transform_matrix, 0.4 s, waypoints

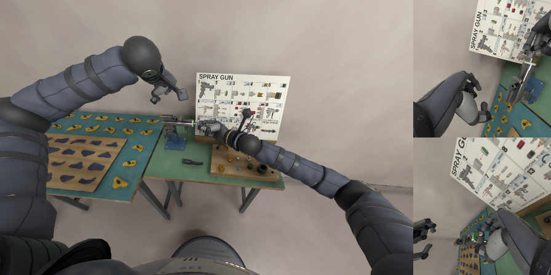R 536 100 1017, 0 100 7, 90 3 -44, 6, tips 18 32 107, 18 60 108, 6 45 63, -10 42 56, -22 42 51. L 548 227 1122, 17 50 -85, -94 33 0, 18, tips 17 -24 106, 17 -70 107, 6 -43 75, -10 -40 66, -22 -39 60. Base. Camera 129 10 1394, 67 8 -74, 12 -99 0
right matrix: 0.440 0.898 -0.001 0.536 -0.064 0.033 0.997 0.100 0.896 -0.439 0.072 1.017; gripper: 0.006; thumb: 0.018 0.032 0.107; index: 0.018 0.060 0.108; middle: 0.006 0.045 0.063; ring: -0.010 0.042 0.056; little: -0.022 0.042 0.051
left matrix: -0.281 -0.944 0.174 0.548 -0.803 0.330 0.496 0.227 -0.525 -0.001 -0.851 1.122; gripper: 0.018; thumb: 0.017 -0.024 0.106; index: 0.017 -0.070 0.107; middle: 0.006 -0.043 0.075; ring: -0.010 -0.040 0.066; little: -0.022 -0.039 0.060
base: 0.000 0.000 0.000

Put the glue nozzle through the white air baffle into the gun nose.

right matrix: 0.436 0.900 -0.003 0.536 -0.062 0.034 0.997 0.104 0.898 -0.435 0.071 1.017; gripper: 0.000; thumb: 0.017 0.038 0.103; index: 0.020 0.051 0.104; middle: 0.006 0.044 0.063; ring: -0.010 0.043 0.056; little: -0.021 0.041 0.051
left matrix: -0.280 -0.944 0.175 0.549 -0.805 0.330 0.493 0.226 -0.523 -0.002 -0.852 1.122; gripper: 0.017; middle: 0.006 -0.044 0.075; ring: -0.010 -0.040 0.067; little: -0.021 -0.039 0.060
base: 0.000 0.000 0.001
